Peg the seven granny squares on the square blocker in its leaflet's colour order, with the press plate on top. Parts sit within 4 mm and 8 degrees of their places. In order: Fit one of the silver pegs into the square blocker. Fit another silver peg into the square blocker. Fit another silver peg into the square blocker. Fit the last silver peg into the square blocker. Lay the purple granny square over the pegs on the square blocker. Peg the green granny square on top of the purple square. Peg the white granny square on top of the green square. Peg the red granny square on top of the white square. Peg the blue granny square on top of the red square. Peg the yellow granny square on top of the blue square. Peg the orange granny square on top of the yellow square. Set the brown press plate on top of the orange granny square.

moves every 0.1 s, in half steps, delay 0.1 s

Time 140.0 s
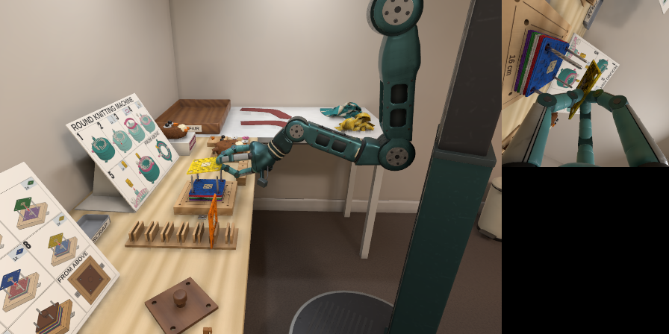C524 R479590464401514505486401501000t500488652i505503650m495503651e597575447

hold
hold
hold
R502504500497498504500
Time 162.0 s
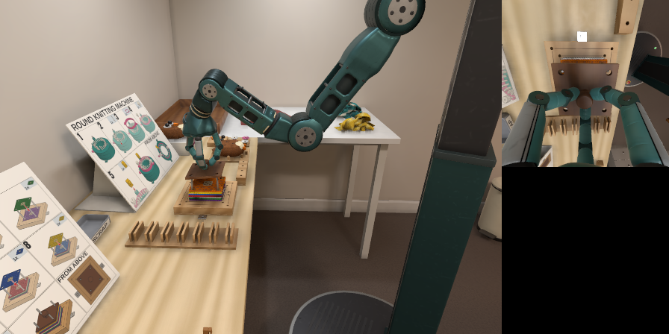C524 R467591464507600501584495447018t500481650i515508650m485508649e537563452

R502508500
R502504500
R500502500
hold
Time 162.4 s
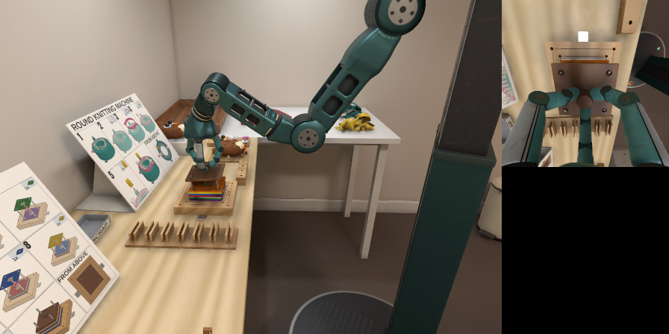C524 R468593463505600502585496447018t500481650i515508650m485508649e538564452

hold
Ri467480472m533480473
R502502500i467480472m533480473
R502512500499500506500t500529481i467480472m533480473
R504522501500500510500i467479472m533480473
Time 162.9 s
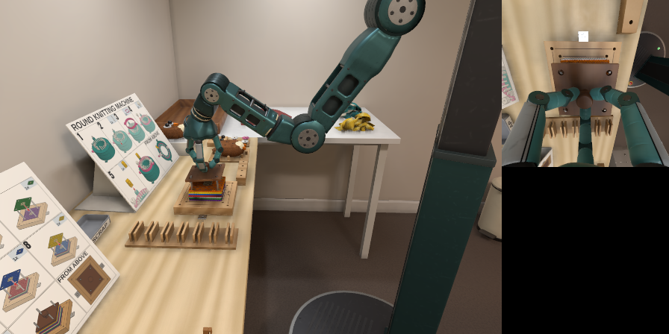C524 R467593463505600502585497447018t500481650i515508650m485508649e540565452

R504530501500500510500i467479472m533480473
R502534500t500523487i474484481m526484482
R502530500500500502500t500508496i490494495m510494495
R500518500500500502500t500499500i500500501m500500501
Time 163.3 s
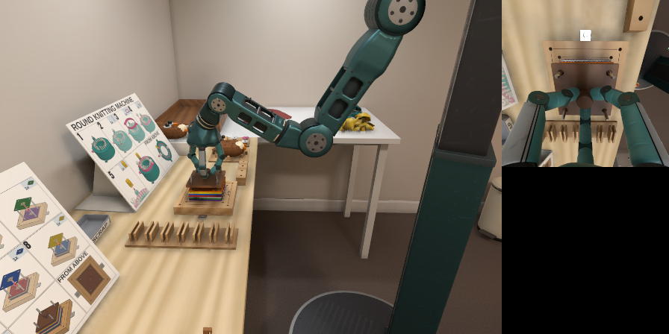C524 R468599464499600501585501447019t500481650i515508650m485509650e544567452

Rt500499500i501500500m499500500
R500504500t500499500
hold
R500502500
